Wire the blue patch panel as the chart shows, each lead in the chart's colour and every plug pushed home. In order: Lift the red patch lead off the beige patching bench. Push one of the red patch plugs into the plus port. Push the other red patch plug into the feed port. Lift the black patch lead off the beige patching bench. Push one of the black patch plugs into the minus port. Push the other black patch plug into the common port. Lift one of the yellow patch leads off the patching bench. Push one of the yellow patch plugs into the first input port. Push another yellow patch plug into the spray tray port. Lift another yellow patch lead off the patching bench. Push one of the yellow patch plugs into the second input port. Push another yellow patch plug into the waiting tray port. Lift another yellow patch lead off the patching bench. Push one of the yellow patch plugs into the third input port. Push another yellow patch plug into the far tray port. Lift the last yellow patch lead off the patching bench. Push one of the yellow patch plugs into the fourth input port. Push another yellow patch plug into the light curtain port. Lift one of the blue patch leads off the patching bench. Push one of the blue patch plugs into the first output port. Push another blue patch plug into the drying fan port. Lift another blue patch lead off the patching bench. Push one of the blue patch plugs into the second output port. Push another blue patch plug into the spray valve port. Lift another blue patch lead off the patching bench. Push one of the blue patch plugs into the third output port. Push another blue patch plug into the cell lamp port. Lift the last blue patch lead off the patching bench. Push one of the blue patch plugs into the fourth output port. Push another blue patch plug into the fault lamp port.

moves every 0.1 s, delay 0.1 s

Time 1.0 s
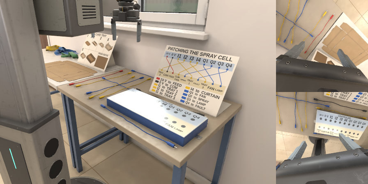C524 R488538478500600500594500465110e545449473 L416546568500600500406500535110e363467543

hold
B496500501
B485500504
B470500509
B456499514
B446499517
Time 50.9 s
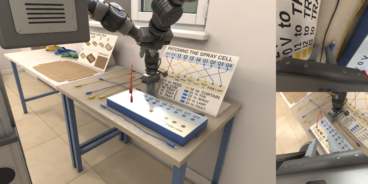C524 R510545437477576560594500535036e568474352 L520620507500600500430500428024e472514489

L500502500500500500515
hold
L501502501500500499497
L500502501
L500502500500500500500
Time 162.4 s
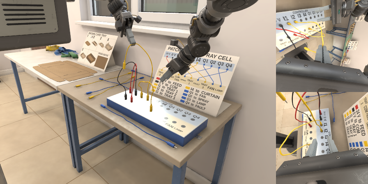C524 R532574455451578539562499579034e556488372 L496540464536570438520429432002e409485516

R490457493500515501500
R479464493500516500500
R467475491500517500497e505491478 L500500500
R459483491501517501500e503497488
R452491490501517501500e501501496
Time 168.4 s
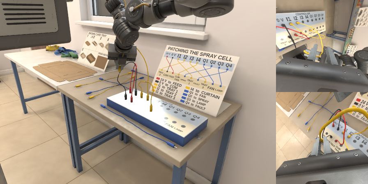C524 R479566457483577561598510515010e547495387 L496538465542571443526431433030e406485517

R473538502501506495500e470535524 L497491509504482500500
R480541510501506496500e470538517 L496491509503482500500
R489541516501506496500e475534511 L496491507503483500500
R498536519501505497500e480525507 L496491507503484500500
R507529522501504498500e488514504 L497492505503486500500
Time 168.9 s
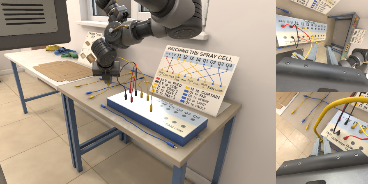C524 R467584460495577563600503505010e533511398 L494534469557573462545434440030e398484520

R514522524501502499500 L497495504502489500500
R519517524 L498497503502493500500
R522513524 L499498502501496500500
R522509521e500497502
R517506517e500496503
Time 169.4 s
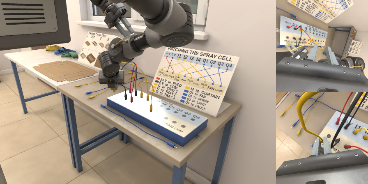C524 R475596472499577564600501502010e529515399 L493531472562574475555436447030e397481520

R512504511
R507502506
R503501503
R501500501
hold
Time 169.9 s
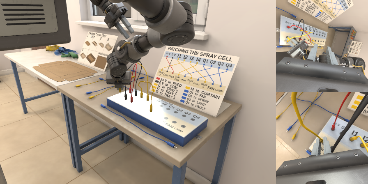C524 R479598477498577564600501502010e529514399 L493531472562574475555436447030e397481520

hold
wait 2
R500501500
R500503500500500499500
R500505499
R500507499
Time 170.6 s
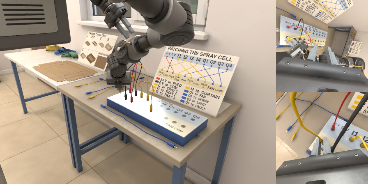C524 R479598477499577564600500502010e529514399 L493531472562574475555436447030e397481520

R500509500
R500510500
R500510500
R500510499
R500510500e496504501
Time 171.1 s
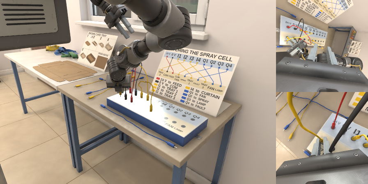C524 R479602477499577564600500502010e528517399 L493531472562574475555436447030e397481520

R500510500500500500500e496503501
R500509500
R500508500
R500506500
hold
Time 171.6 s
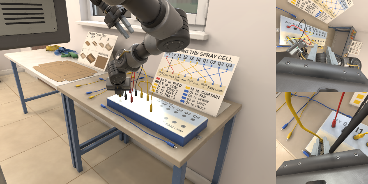C524 R479605477499576565600500501010e526519399 L493531471562574475555436447030e397481520

hold
R500503500
R500502500499500500515
hold
R500501500
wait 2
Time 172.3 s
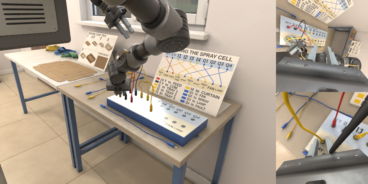C524 R479605477499576565600500501025e526519399 L493531472562574475555436447030e397481520

hold
R500496496 L496503504501499501500
R500492492 L490506510502499502500
R501484486 L482510518503498505500
R501476481e517486492 L475515525504497507500
R500467475e521480491 L468519533506497509500
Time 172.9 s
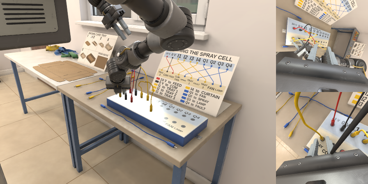C524 R479601473499576565600500501025e529517397 L488534477559578479559440446030e394481521

R499461472500498500500e522478489 L463523538506497511500
R499454472500496500500e523472489 L462526540506496512500
R500450475500494500500e521465492 L462529539506495512500
R500446480500492500500e519457496 L464532537507496512500
R501445485500490500500e518452496 L466536535506497513500
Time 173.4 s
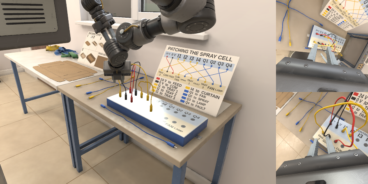C524 R479576459494576565600500509025e542500392 L468549498543590492573460445030e381480523

R507446489499487500500e519449489 L469541531505497513500
R514450491499485500500e523451478 L472544527504496513500
R526457492499484500500e526461463 L476549522504497514500
R536465492500484500500e526472452 L481552517503498514504
R546477494500485501500e525481449 L486553512502498514500
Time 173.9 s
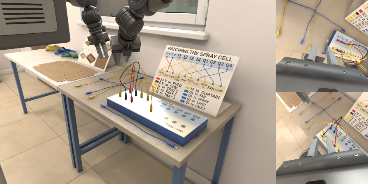C524 R486554454481577561595499531025e551481383 L455569510523597499582480447030e381485522

R552486495500485501500 L489554509501498513500
R556492496500486500500 L492550505500498512497e527520492
R556496496500487500500 L494543503500499510500
R557497496500487500500 L497531501500500507500
R556500496499487500500 L498520500500500504500
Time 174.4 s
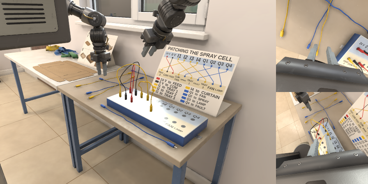C524 R513548452466576555585500553025e560474361 L450594514502600500586498449031e394496519

R554503497499486500500 L499509500
R549509498500485500500
R539520500500485500500 L500500501
R526532501500485500504
R510543505500487499500e492517533
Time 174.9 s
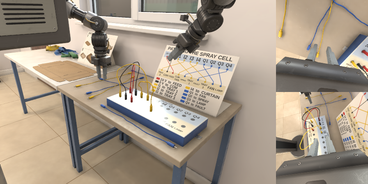C524 R538553451453576544568500573025e560474360 L450598514500600500586500449031e397499517

R496547509500490499508
R486545511500493499500
R482539511500496500500
R485527509500498500500
R490517507
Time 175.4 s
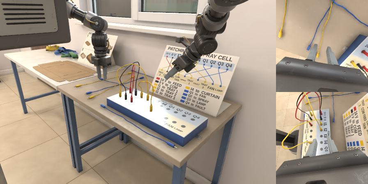C524 R534575455447576536557500582033e555486374 L450598514500600500586500449031e397499517

R495508504
R498502501500500499505
hold
hold
R500500500
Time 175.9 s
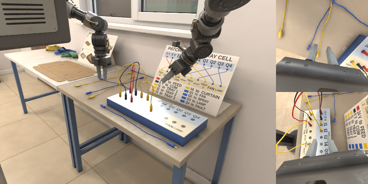C524 R532578457447577536556500583034e553489377 L450598514500600500586500449031e397499517

R500500500500501500505
R500500500500501500497
hold
hold
L500504501500499500500
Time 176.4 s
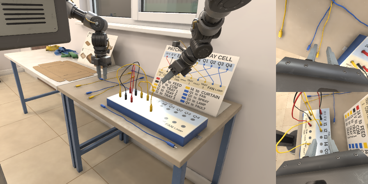C524 R532578457447577537557500582035e553489377 L450598514500600500586500449031e397499517

L501510502500498500503
L501519503500497500500
L502526504500497500496
L502531505500496500500
L503532505500496500492
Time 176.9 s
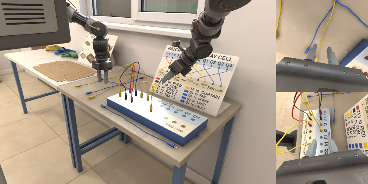C524 R532578457447577537557500582035e553489377 L451606515500600500588500452034e398503516

L502529504501496500500
L502524502
L501517501
L501512501500499499500
L499508501
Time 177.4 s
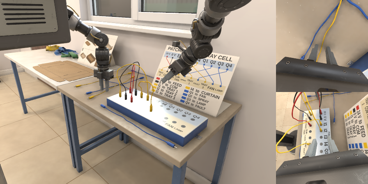C524 R533578457447577537557500582035e553489377 L451619517500600500590500456026e403513511

L500505500
hold
L500502500
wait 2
L500502500500500500474
hold
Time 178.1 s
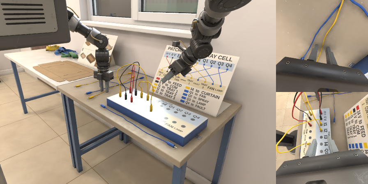C524 R532578456447577537557500582035e553489377 L451620517500600500590500457026e403513511

hold
hold
hold
hold
hold
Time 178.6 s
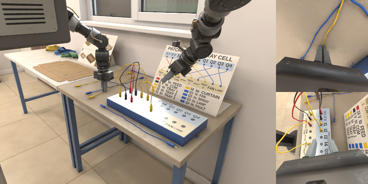C524 R532578456447577537557500582035e553489377 L451620517500600500590500457002e403513511

hold
L500498501
L500492501
L501481500
L501469500
L500457500500501498500
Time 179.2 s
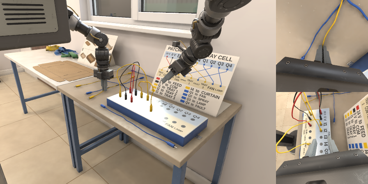C524 R533578457447577536557500582035e553489377 L452617517500600500590500457002e402511512

L500449500500501496500
L502444500501502493500e475467516
L504443501501502490500e471465515
L506442501502503488500e469469512
L508444501501503487500e468474509
